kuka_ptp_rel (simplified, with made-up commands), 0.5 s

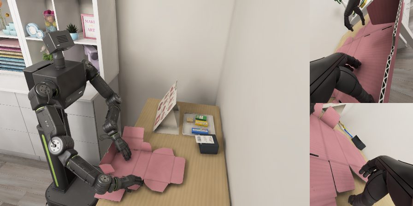R joints 42 30 -20 35 103 -56 -97, 649 -317 35, 37 26 -89, 56 70 43, 51, tips 12 7 104, 17 70 105, 3 71 105, -11 71 102, -23 73 91. L joints 40 7 -77 86 4 -63 45, 486 -106 14, 18 6 -98, -82 56 -12, 81, tips 12 11 102, 18 -89 104, 5 -91 106, -10 -90 102, -23 -87 86. Torso joints 770. Base. Camera 945 -1017 979, -24 83 -50, 96 29 3

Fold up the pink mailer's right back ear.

R: PTP_REL {A1 -2.96, A2 0.61, A3 -0.97, A4 7.48, A5 -1.84, A6 2.72, A7 5.58}
R: GRIP(50.9)
L: PTP_REL {A1 2.57, A2 -1.81, A3 2.62, A4 -4.48, A5 13.20, A6 -1.52, A7 -5.71}
L: GRIP(80.1)
L: SET_thumb({thumb_x 0.0, thumb_y 2.0, thumb_z -1.4})
